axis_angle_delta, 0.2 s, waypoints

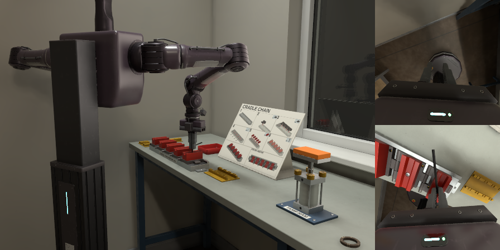R 382 -198 99, 0 0 -100, 0 -100 0, 4. L 285 369 141, -1 0 -100, 57 -82 0, 26. Base. Camera -977 -970 471, 85 50 -17, 51 -86 0

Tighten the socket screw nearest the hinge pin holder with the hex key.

right position: 0.0 0.1 0.1; rotation: 0.00 0.00 1.00 26.0; gripper: 0.0
left position: 0.0 0.0 0.0
base: 0.0 0.0 0.0
